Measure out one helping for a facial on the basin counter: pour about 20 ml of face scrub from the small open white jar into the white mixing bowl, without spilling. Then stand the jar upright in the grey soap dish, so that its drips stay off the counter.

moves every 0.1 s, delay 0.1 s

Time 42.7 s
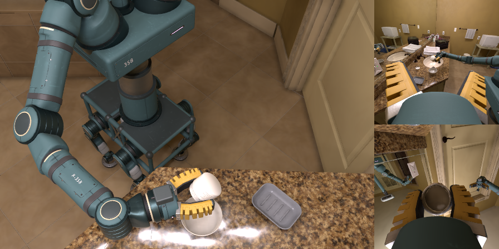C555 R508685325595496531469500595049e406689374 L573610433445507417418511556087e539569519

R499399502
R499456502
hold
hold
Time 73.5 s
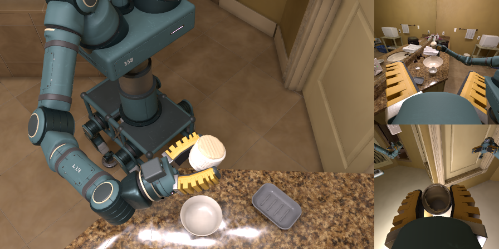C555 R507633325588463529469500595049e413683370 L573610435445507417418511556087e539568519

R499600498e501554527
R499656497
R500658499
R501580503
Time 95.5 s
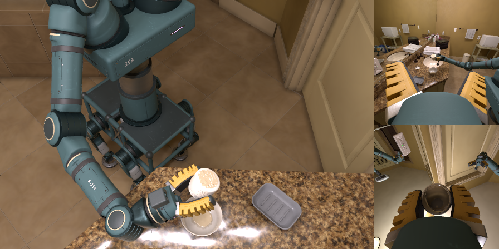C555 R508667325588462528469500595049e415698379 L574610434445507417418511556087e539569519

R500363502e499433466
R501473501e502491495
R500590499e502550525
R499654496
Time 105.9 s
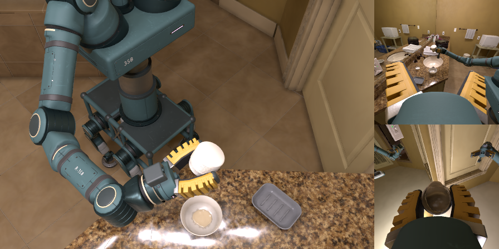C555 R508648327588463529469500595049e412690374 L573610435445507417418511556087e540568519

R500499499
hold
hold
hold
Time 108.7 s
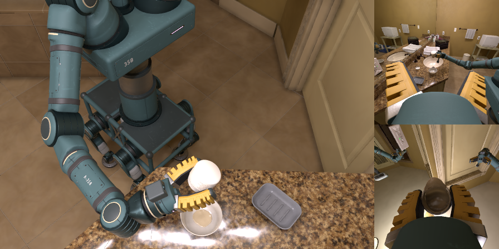C555 R507672325588462528469500595049e417700381 L574610434445507417418511556087e540568519

R500358500e481444462
R499341502e490428458
R500375502e499439469
R501489501
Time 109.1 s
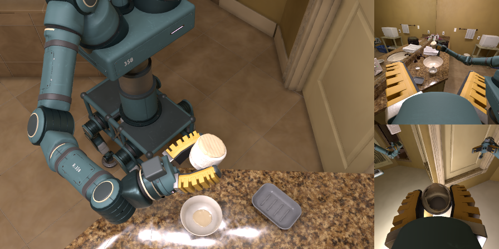C555 R508632326588463529469500595049e413682370 L573610435445507417418511556087e540569519

R500600498
R499656496
R500660498
R501582502
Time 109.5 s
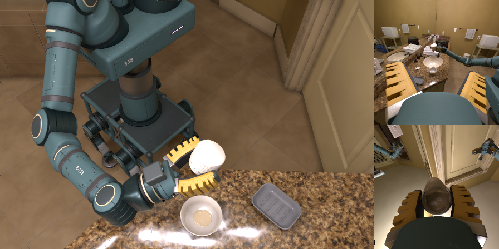C555 R507654325588462528469500595049e414694376 L573610434445507417418511556087e539569519

R501458503
R500364500
R499338501e488427457
R500363502e500433466
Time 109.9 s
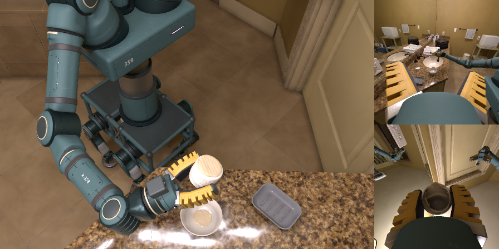C555 R508651325588463529469500595049e413691374 L574610434445507417418511556087e539569519

R501472501e503491495
R500592499e501551525
R499655496
R500661498
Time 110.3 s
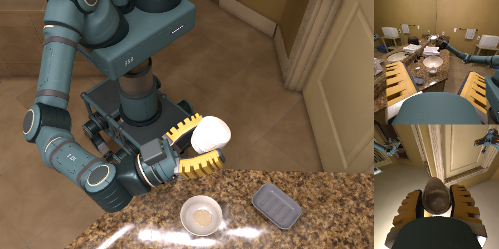C555 R508636326588463528469500595049e413685371 L574610435445507417417511555087e540569519

R501591502
R501469503
R500372500e484452467
R499339501e487429458
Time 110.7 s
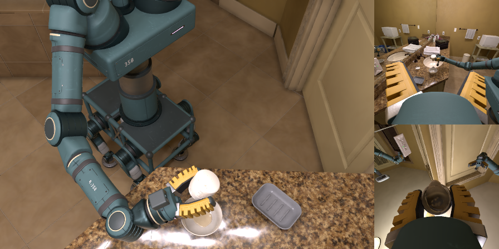C555 R508669325588461528469500595049e415698379 L574610434445507417418511556087e539569519

R500358502e498430464
R500458501e502483491
R500579500e502545522
R499650497
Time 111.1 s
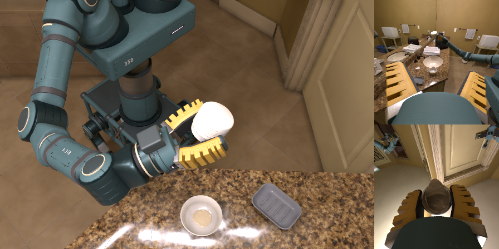C555 R508621326589464529469501595049e413676367 L574610435445507417418511556087e540568519

R500662498
R501602502
R501481502
R500380500
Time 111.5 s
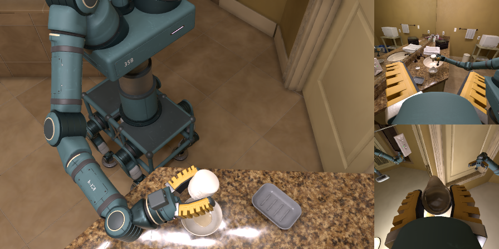C555 R508677326588461528469499595049e417701381 L574610434445507417418511556087e539569519

R499341501e486430458
R500348502e499427462
R501451501e504481490
R500568500e502540519
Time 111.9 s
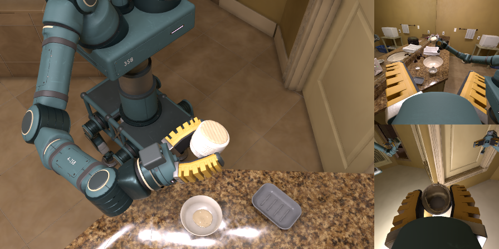C555 R508623326588463529469500595049e412677367 L573610435445507417418511556087e540568519

R499648497e504574539
R499659498e513563540
R501611502e514536526
R501494502e499497498
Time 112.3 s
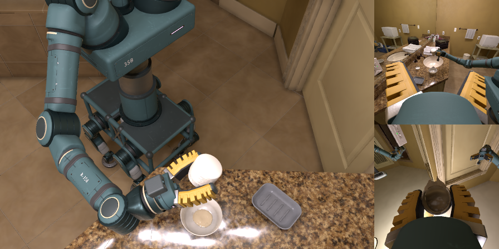C555 R507666325588461528469500595049e415698379 L573610434445507417418511556087e540568519

R500388500e485459471
R499339500e483431457
R500344502e496424460
R501437502
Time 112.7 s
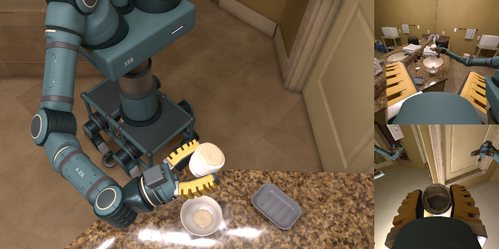C555 R507640325588463529469500595049e412686371 L573610434445507417418511556087e540569519

R501562500
R499643496
R499657497
R500621502
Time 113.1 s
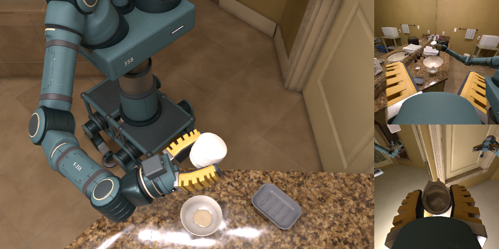C555 R508648325588462528469500595049e413691374 L573610434445507417418511556087e540569519

R501504503
R501403500
R499401501
R500457502
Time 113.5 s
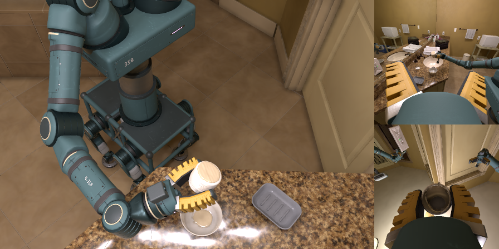C555 R508658325588462529469500595049e414694377 L574610434445507417418511556087e539568519

hold
hold
R499500500
hold
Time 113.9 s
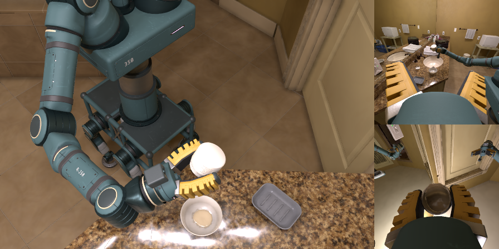C555 R508648326588462529469500595049e412690374 L574610434445507417417511556087e540569519

R500502500
R500545498
R500606498e516539526
R500593500
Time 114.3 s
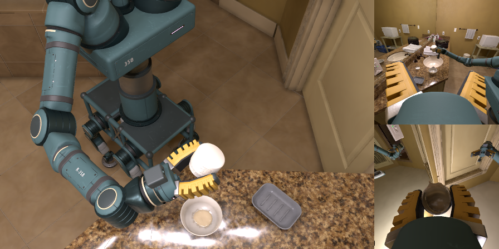C555 R508653326588463529469500595049e413692375 L574610434445507417418511556087e540568519

R501480501
R501381500
R499338503e486429457
R500349503e497426462
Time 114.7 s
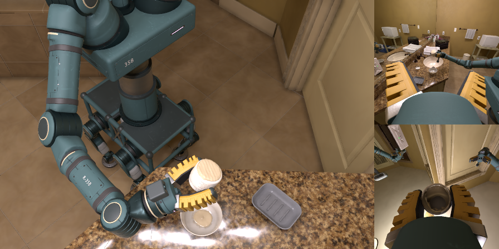C555 R508654325588462529469500595049e413692375 L574610434445507417418511556087e539569519

R501452501e503481490
R500579499e505548523
R499652497e510579542
R500661498e517564541
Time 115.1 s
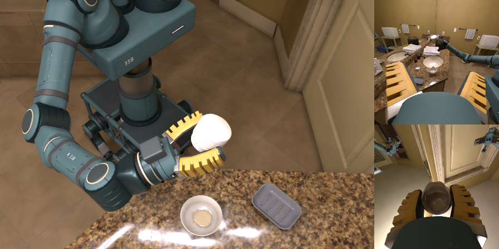C555 R508634326588463528469500595049e413684371 L574610435445507417418511556087e540569519

R501600502e510530522
R501482503e493490493
R500380500e482453468
R499338501e486430457
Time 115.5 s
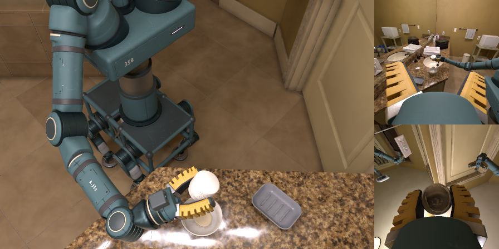C555 R508671325588461528469499595049e416699380 L574610434445507417418511556087e539569519

R500350502e497427462
R501447502e502477488
R500571500e502541520
R499648496e505574539
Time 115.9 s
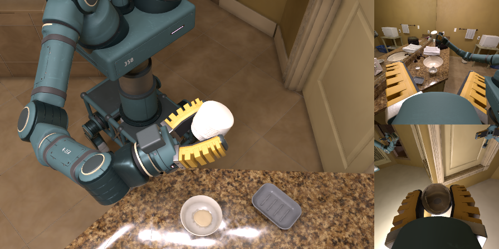C555 R508619327589464530469501595049e413675366 L574610435445507417418511556087e540568519

R500662497e514565540
R501610502
R501494503
R500387500
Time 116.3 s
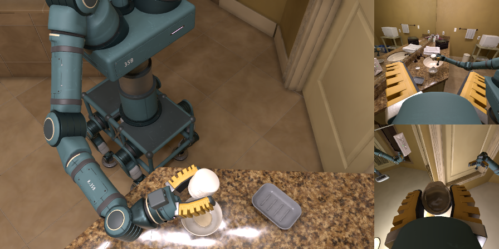C555 R508677326588461528469499595049e417701381 L574610434445507417418511556087e539569519

R499342500e485431458
R500343501e497423460
R501439502e503473486
R500560501e502536517
